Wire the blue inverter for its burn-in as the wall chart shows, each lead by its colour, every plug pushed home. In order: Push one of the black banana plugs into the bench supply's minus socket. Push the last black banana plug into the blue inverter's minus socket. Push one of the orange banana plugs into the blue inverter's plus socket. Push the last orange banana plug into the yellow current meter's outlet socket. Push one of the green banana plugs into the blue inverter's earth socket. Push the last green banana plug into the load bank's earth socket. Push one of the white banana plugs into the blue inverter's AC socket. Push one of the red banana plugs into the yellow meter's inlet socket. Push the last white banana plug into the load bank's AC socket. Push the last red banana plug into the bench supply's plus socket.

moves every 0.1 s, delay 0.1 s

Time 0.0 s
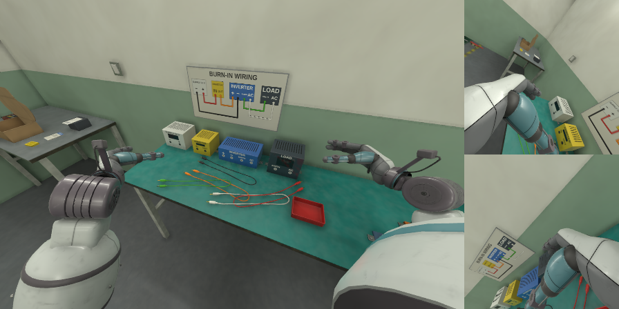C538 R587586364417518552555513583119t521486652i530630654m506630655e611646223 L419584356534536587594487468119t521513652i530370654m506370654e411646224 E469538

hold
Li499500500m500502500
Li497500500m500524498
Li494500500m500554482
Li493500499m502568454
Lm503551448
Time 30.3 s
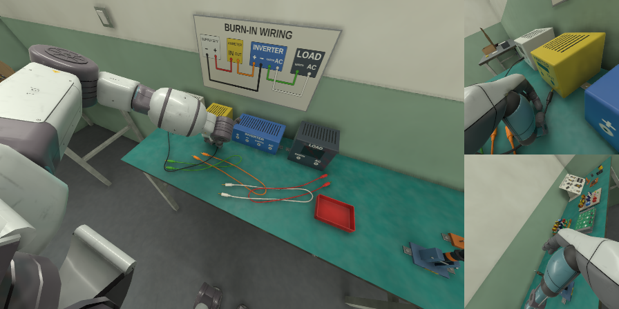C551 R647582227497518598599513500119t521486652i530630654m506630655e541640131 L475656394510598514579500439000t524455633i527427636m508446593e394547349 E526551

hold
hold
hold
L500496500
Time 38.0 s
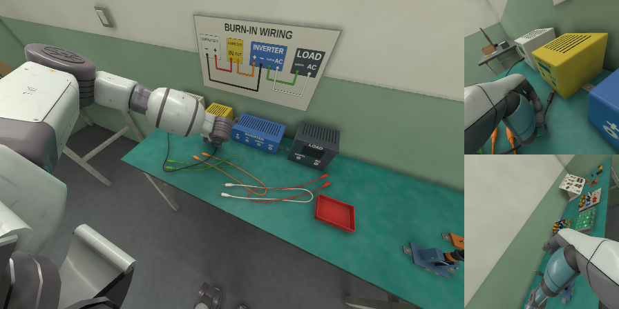C551 R647582227497518598599513500119t521486652i530630654m506630655e541640131 L473655394511598514579500439000t524455633i527427636m508446593e393546348 E526551

L500501500
hold
hold
hold
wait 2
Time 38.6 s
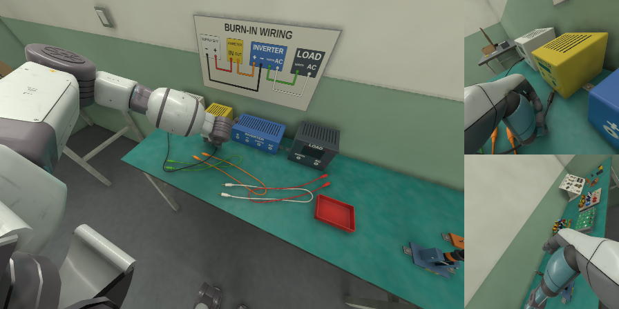C551 R647582227498518598599513500119t521486652i530630654m506630655e541640131 L473656394511598514579500439000t524455633i527428635m508446593e393546348 E526551

L500497499
L500492499
L499486499
L498483498
L497486494
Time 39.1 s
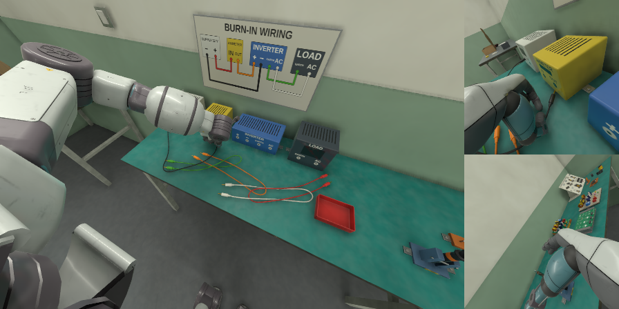C551 R647582227497518598599513500119t521486652i530630654m506630655e541640131 L473653393511598514579500439000t524455633i527428635m508446593e392545348 E526551

L497491492
L498496493499499500500
L499498497
L499500499
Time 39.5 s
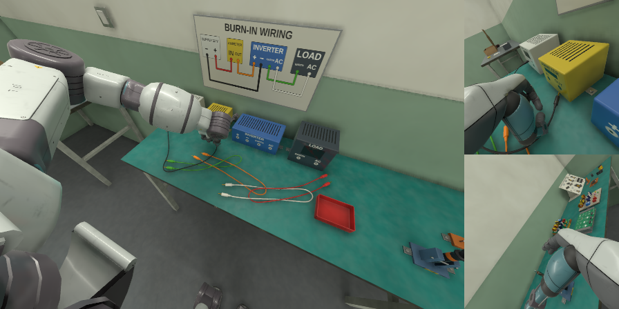C551 R647582227497518598599513500119t521486652i530630654m506630655e541640131 L472648391511598514579500439000t524455633i527428635m508446593e389543346 E526551

hold
hold
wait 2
L502501504
L504502508
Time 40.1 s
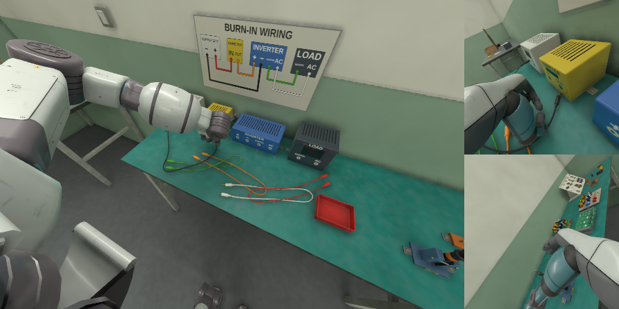C551 R647582227498518598599513500119t521486652i530630654m506630655e541640131 L472648390511599514580500439000t524455633i527428635m508446593e389543346 E526551

L506503511500501501500
L507503513
L508504517e512499506
L508505518e512499506
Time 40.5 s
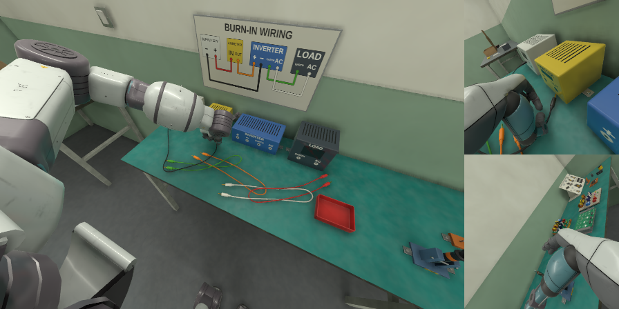C551 R647582227498518598599513500119t521486652i530630654m506630655e541640131 L474649395510599513579500439000t524455633i527428635m508446593e392544348 E526551

L507507516
L506509512
L503511506
L501510502
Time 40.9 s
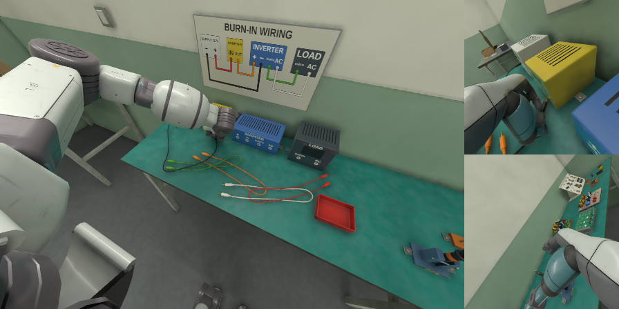C551 R647581227498518598599513500119t521486652i530630654m506630655e541640131 L477652401510599513579500439000t524455633i527428635m508446593e397544350 E526551

L500507500
L500506500
L498506497
L497505494
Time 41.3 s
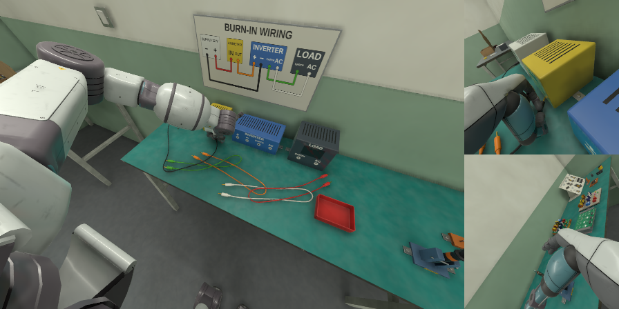C551 R647581227498518598599513500119t521486652i530630654m506630655e541640131 L477654402510599514579501439000t524455633i527430634m508446593e398546351 E526551

L495505490i499497503
L494505487
L493505486i499496504
L492505487i499496504
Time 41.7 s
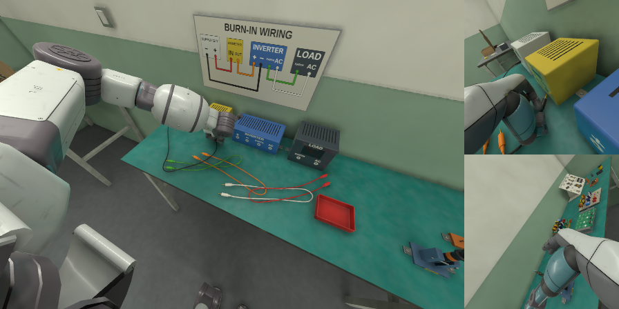C551 R647582227497518598599513500119t521486652i530630654m506630655e541640131 L476654399510599514579501439000t524455633i527430633m508446593e396546350 E526551

L494502490
L496500493i500500499
L499499495i501501498
hold
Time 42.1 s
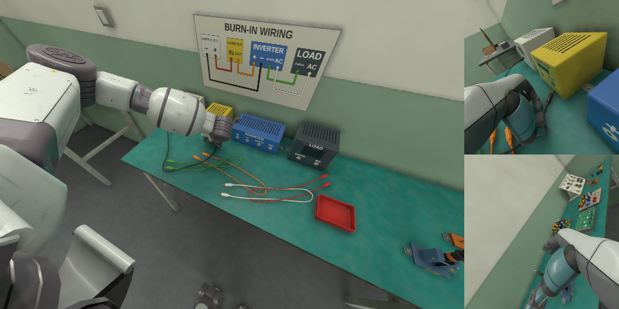C551 R647581227497518598599513500119t521486652i530630654m506630655e542640131 L473655394510599514579500439000t524455633i527427637m508446593e394546348 E526551

L500500500
Li500501500
hold
hold
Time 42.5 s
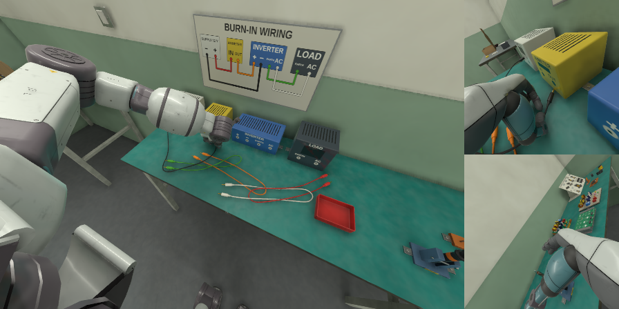C551 R647581227497518598599513500119t521486652i530630654m506630655e541640131 L473655394510599513579500439000t524455633i527428635m508446593e393546348 E526551

L500496500
L500492500
L499486499e495491498
L498483497e492489497
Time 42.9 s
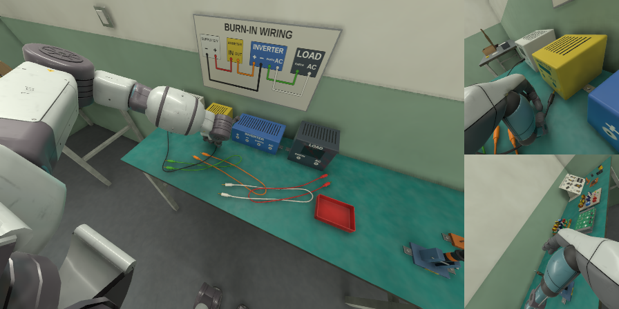C551 R647581227497518598599513500119t521486652i530630654m506630655e541640131 L473653394510599513579500439000t524455633i527428635m508446593e393546348 E526551

L496485495501500499500e491492496
L495493491
L496497493
L498498497
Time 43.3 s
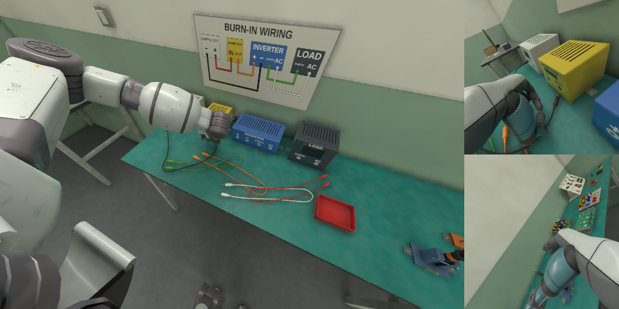C551 R647581227497518598599513500119t521486652i530630654m506630655e541640131 L472648391511598514579500439000t524455633i527428635m508446593e389543346 E526551

hold
hold
L500500500
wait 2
L502501503
L504502507
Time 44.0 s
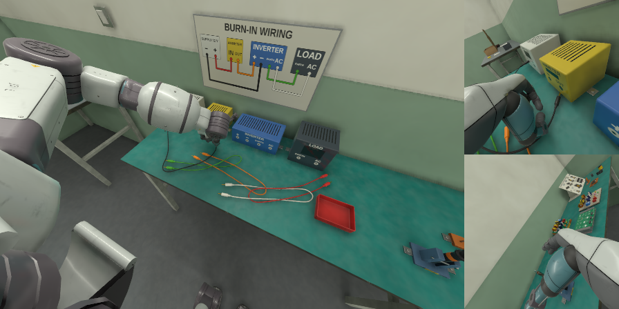C551 R647581227497518598599513500119t521486652i530630654m506630655e542640131 L471648391511598514579500439000t524455633i527428635m508446593e389542346 E526551

L505503511
L506503514
L508504516499500500500
L509505518
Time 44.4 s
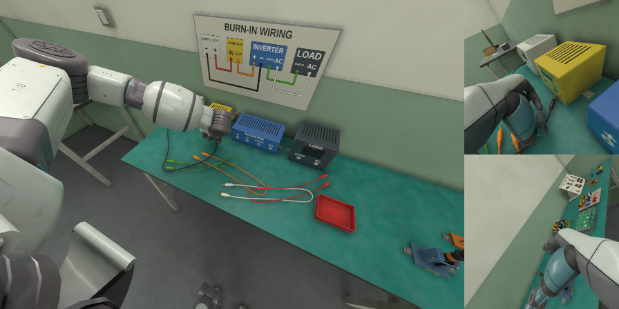C551 R647581227498518598599513500119t521486652i530630654m506630655e541640131 L473649395511598514579500439000t524455633i527428635m508446593e391543347 E526551

L508507515
L506510511
L503511505
L501510503
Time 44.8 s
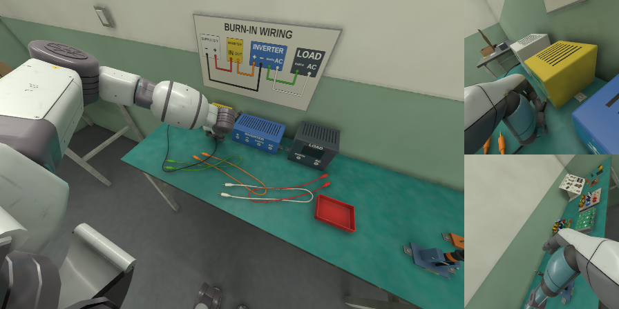C551 R647581227498518598599513500119t521486652i530630654m506630655e541640131 L477653401511599513579499439000t524455633i527428635m508446593e396545350 E526551

L500507501
L500506499
L498506497i499498502
L497505494i499497502e498499499
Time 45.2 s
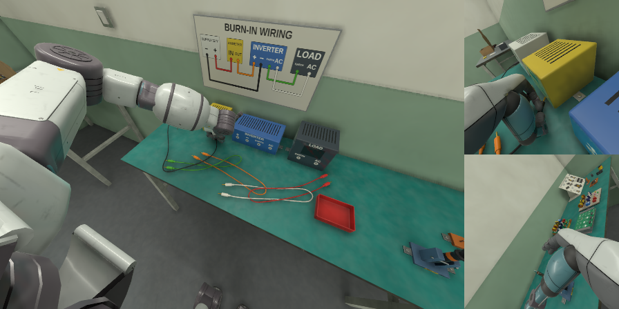C551 R647581227498518598599513500119t521486652i530630654m506630655e541640131 L477654402511598514579500439000t524455633i528430634m508446593e397546350 E526551

L495505490e496498498
L493505487i499496504
L492505486i499495504
L493505486i498495504
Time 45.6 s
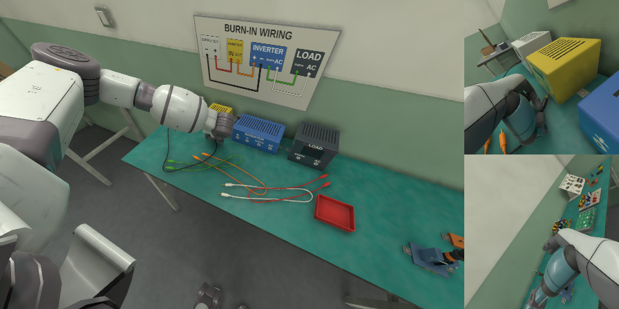C551 R648582227497518598599513500119t521486652i530630654m506630655e541641132 L475655399511598514579500439000t524455633i528430633m508446593e396546350 E526551

L495502490i499498501
L497500493i500501499
L498500496
Li501502499
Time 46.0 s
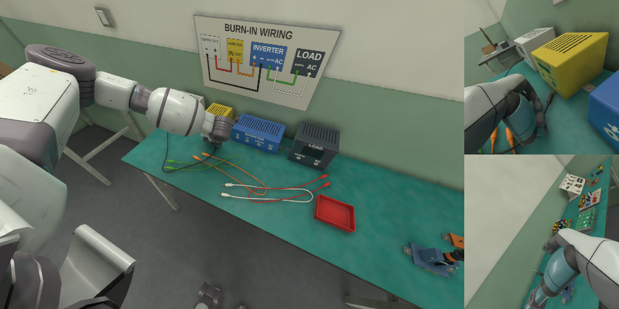C551 R648582227498518598599513500119t521486652i530630654m506630655e541641131 L473656394511598514579500439000t524455633i526426637m508446593e393546348 E526551

Li500501499
L500500500
L500499500
L500496500
L500492500
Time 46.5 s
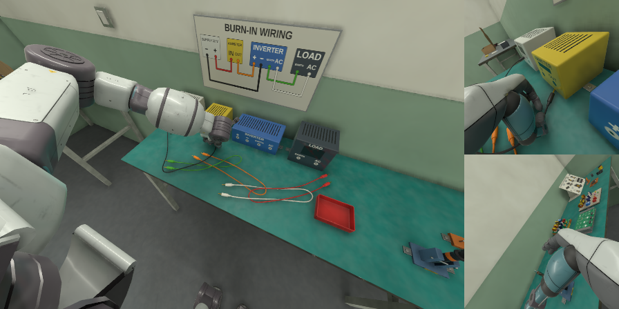C551 R648582227497518598599513500119t521486652i530630654m506630655e541641131 L473656394511599513579500439000t524455633i527428635m508446593e393546348 E526551

L499486499
L498482497
L497485493
L496492491
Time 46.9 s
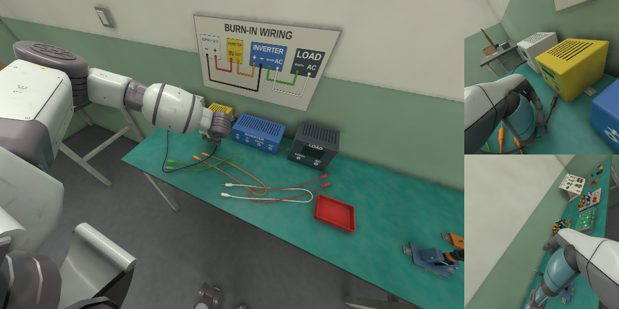C551 R648582227497518598599513500119t521486652i530630654m506630655e541641131 L472650393511599513579500439000t524455633i527428635m508446593e391544347 E526551

L496498492
L497499496
hold
hold
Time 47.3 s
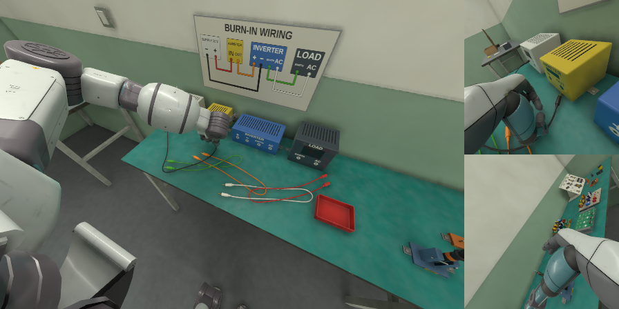C551 R648582227497518598599513500119t521486652i530630654m506630655e541641131 L471648390511598513579500439000t524455633i527428635m508446593e388544346 E526551

hold
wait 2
L502501504
L504502508
L507503511e512499506
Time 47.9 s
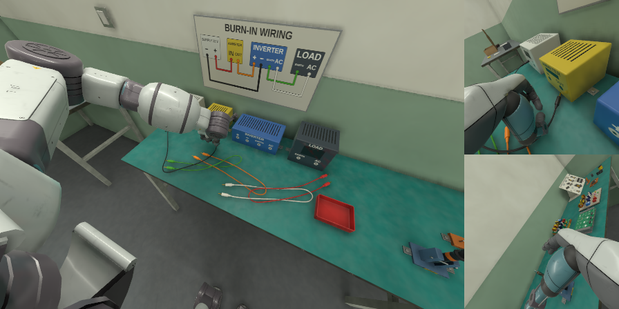C551 R648582227498518598599513500119t521486652i530630654m506630655e541641131 L472649391511599513579500439000t524455633i527428635m508446593e388544346 E526551

L508504513501500500500
L509504516
L509504518
L508507516
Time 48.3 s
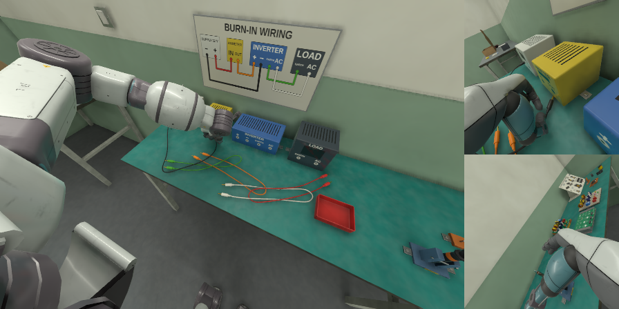C551 R647582227498518598599513500119t521486652i530630654m506630655e541640131 L475650397511598514579500439000t524455633i527428635m508446593e393543348 E526551

L506510512
L504512506
L501510503
L500508500
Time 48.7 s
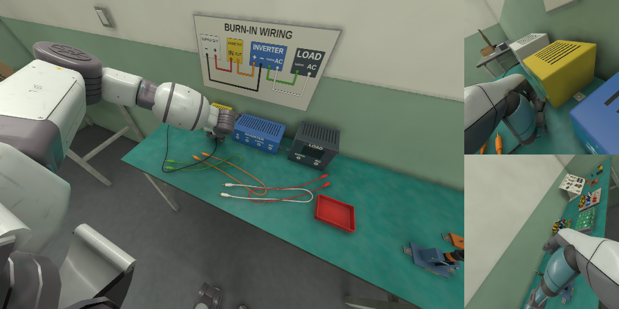C551 R647582227498518598599513500119t521486652i530630654m506630655e541640131 L477654402511598514579500439000t524455633i527428635m508446593e397545350 E526551

L499507499
L498506497
L497506494i500498503
L495506490
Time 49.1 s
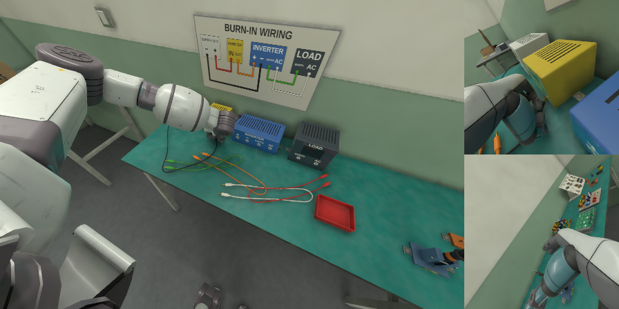C551 R647582227497518598599513500119t521486652i530630654m506630655e541641131 L477655402511598515579501439000t524455633i527430633m508446593e397546350 E526551

L494505487i499497504
L492506486
L492505487i498496504e496498498
L494504489i499498502e496498498
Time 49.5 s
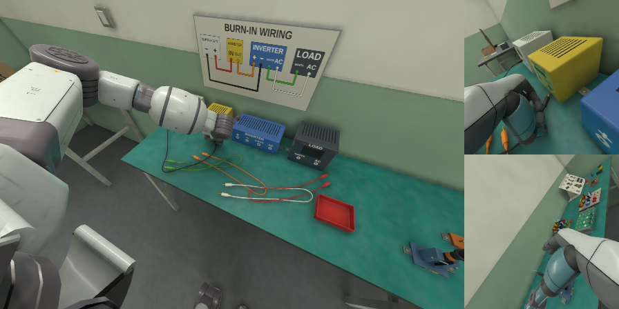C551 R647582227497518598599513500119t521486652i530630654m506630655e541640131 L474655397510598515579501439000t524455633i527429636m508446593e395546349 E526551

L497500493i500499500
Li501501498
hold
Li500501499
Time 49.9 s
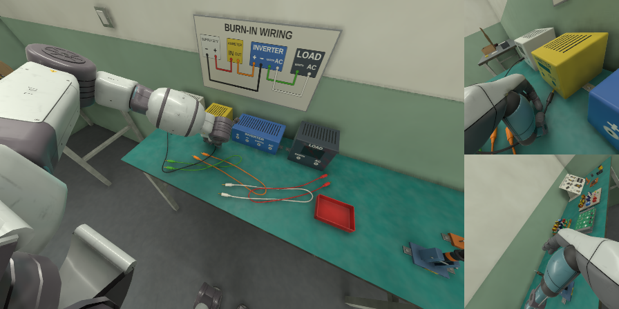C551 R647582227497518598599513500119t521486652i530630654m506630655e541641131 L473656394511598514579500439000t524455633i527427636m508446593e393546348 E526551

hold
L500500500
L500496500
L500491499
L499485498500499500500
L498483496
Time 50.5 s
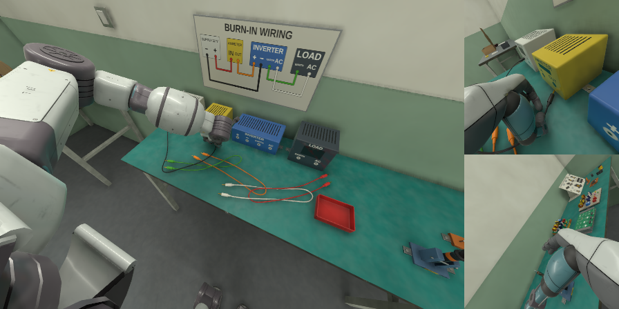C551 R647582227497518598599513500119t521486652i530630654m506630655e541641131 L473654394511598514579500439000t524455633i527428635m508446593e393545348 E526551

L497486492
L497493489
L498497491499500500500
L499499496
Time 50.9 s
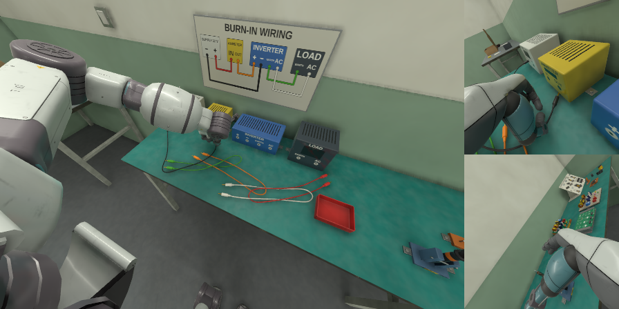C551 R647582227497518598599513500119t521486652i530630654m506630655e541641131 L472649391511598514580500439000t524455633i527428635m508446593e390543347 E526551

hold
hold
hold
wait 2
L501501503
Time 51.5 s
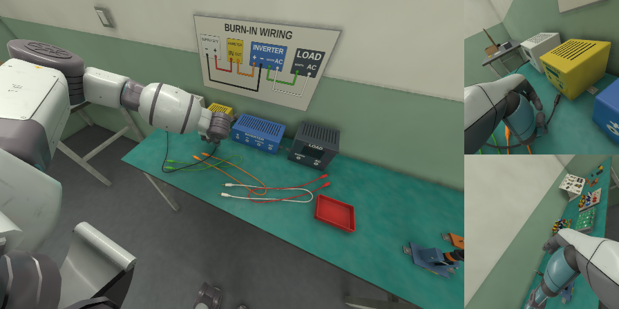C551 R647582227498518598599513500119t521486652i530630654m506630655e541641131 L472649390511598514580500439000t524455633i527428635m508446593e389543346 E526551

L503501508
L505502512
L506503514
L507504517
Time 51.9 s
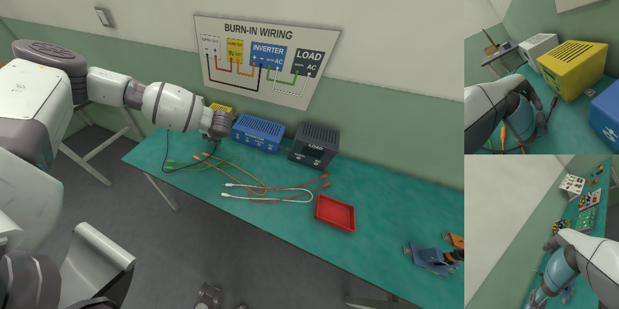C551 R647582227498518598599513500119t521486652i530630654m506630655e541641131 L473649393511599513580500440000t524455633i527428635m508446593e391544347 E526551

L507505519501501500500
L506507516e513499506
L504509511e511501505
L503510507500500500500
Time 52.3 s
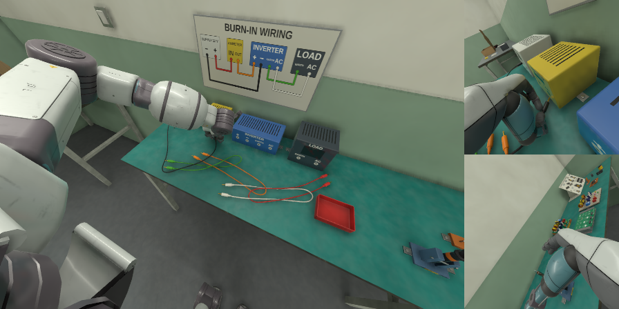C551 R647582227498518598599513500119t521486652i530630654m506630655e541640131 L476652400511598514579500439000t524455633i527428635m508446593e395544349 E526551

L500510503
L500507501
L500506499
L499506497
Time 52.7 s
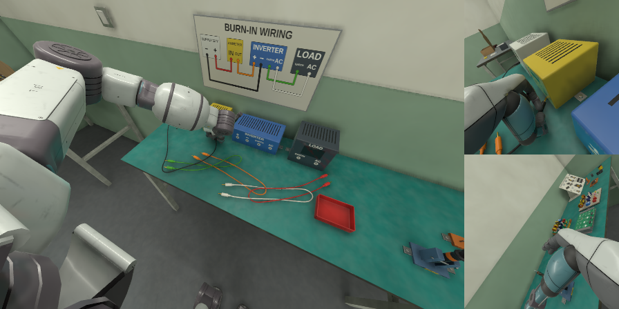C551 R647581227497518598599513500119t521486652i530630654m506630655e542640131 L476654402510598514579500439000t524455633i527429634m508446593e397545350 E526551

L498505494
L496505491i499497503
L494505488
L493504487i499496504
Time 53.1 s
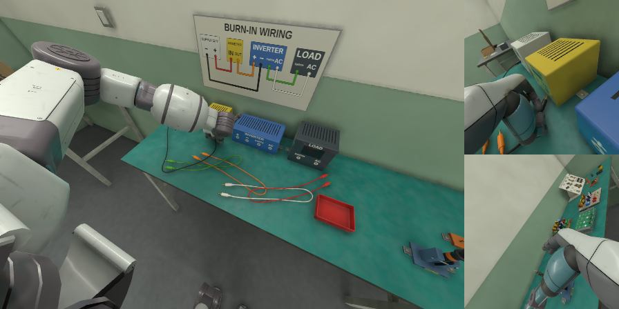C551 R647582227497518598599513500119t521486652i530630654m506630655e541640131 L475654399510598514579501439000t524455633i527430633m508446593e396545350 E526551

L493504487i499496504
L495502491
L497501493i500500499
Li501501498
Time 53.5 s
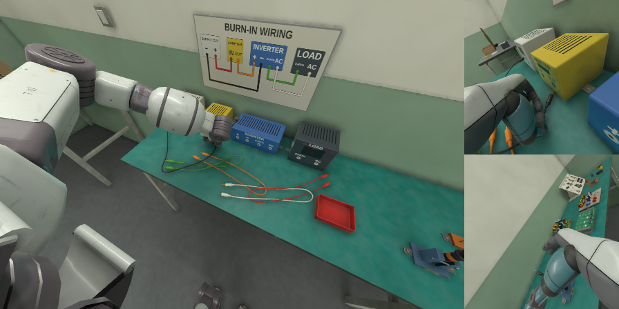C551 R647581227497518598599513500119t521486652i530630654m506630655e542640131 L473655395510598514579500439000t524455633i526426637m508446593e393546348 E526551

L499500498
Li500501499
hold
hold
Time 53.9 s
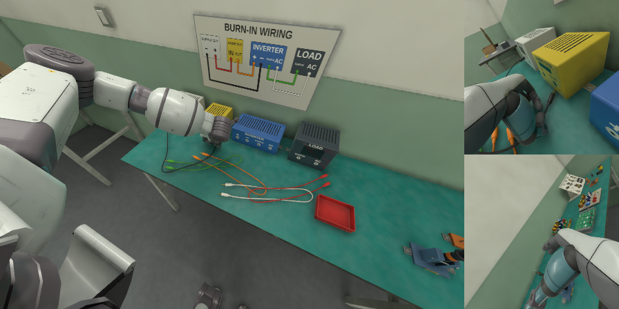C551 R647581227497518598599513500119t521486652i530630654m506630655e542640131 L473655394510598514579500439000t524455633i527428635m508446593e393546348 E526551

L500496500
L500491500
L499485499
L498482496
L497485493
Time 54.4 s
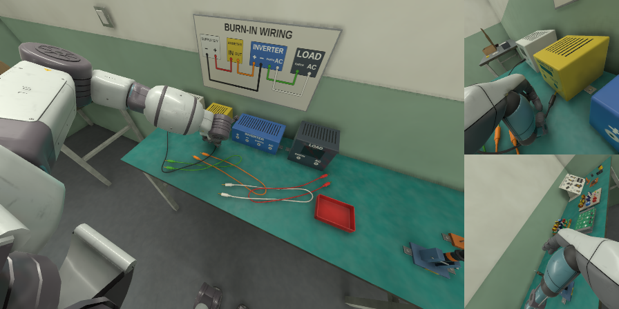C551 R647581227497518598599513500119t521486652i530630654m506630655e541640131 L472652394510598514579500439000t524455633i527428635m508446593e391545347 E526551

L495492491
L496498492
L498499496
hold
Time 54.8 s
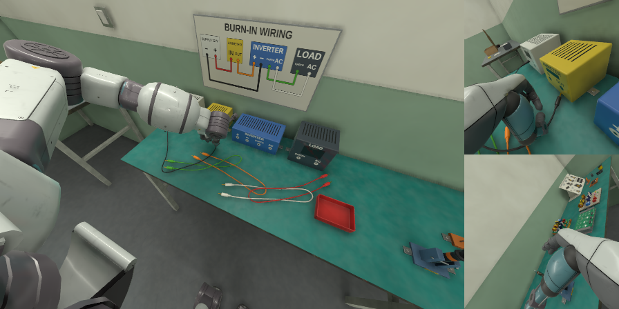C551 R647581227497518598599513500119t521486652i530630654m506630655e541640131 L471648390511598514579500439000t524455633i527428635m508446593e388543346 E526551

L500500500
hold
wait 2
L502501503e504497502
L504502508
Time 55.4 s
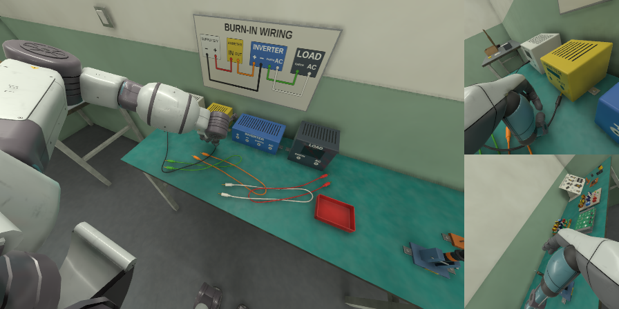C551 R647581227497518598599513500119t521486652i530630654m506630655e541640131 L471648390510598514579500439000t524455633i527428635m508446593e388543346 E526551

L506502512
L506504514
L508504516
L509505518
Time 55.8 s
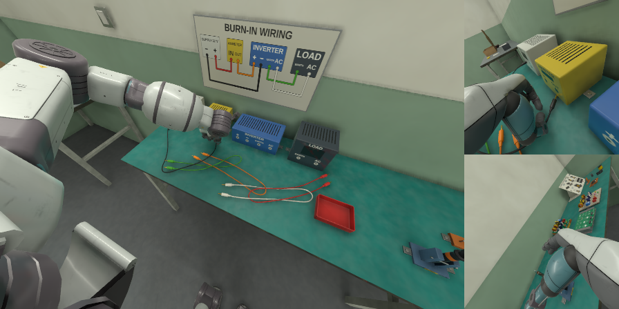C551 R647582227498518598599513500119t521486652i530630654m506630655e541641131 L473649395510599514579500439000t524455633i527428635m508446593e391543347 E526551

L508508515
L506510511
L504511506
L501509503
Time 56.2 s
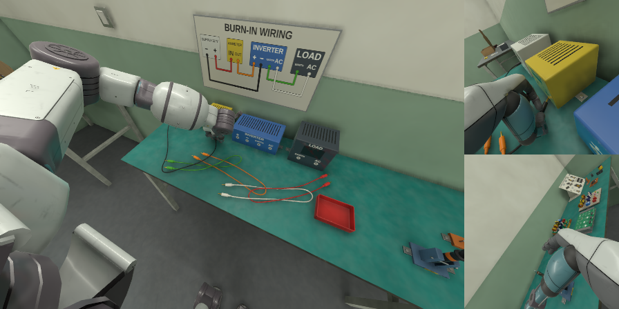C551 R647582227498518598599513500119t521486652i530630654m506630655e541641131 L476653401510599513579500439000t524455633i527428635m508446593e396545349 E526551

L500508500
L499507499
L498506497i500499502
L497506494
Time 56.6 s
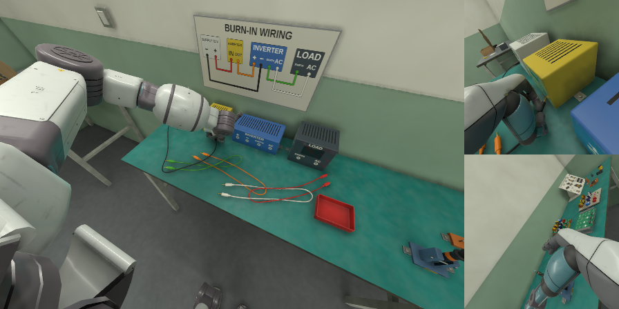C551 R648582227498518598599513500119t521486652i530630654m506630655e541641132 L476655402510598514579501439000t524455633i527429633m508446593e397546350 E526551

L495505491i499498504e497499499
L494505488i499497504
L493505487i498495505
L493505487
